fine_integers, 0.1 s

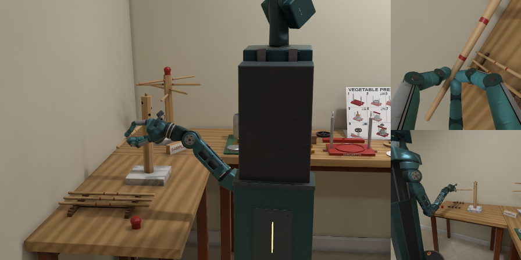R 162 554 270, 6 94 -33, -1 -33 -94, 7, tips 0 -18 153, 8 4 149, -8 4 149. Base. Camera -1475 -69 778, 94 21 -27, 21 -98 -3
16157,55428,26984,-19109,485,-576,679,0,-1766,15282,755,436,14863,-754,435,14858,0,0,0

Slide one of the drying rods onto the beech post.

16506,55159,26921,-19111,441,-550,0,0,-379,14592,154,36,14460,-165,142,14545,1,0,0
